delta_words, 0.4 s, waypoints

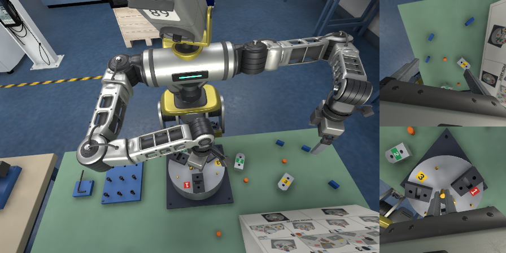R 7 635 291, 0 100 1, -43 1 -90, 12. L 392 575 356, 0 100 0, -28 0 -96, 110. Base. Camera 757, -5 81 58, 100 6 0

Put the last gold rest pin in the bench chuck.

R down 5 tipnear 1 close 12 L right 0 B500500500
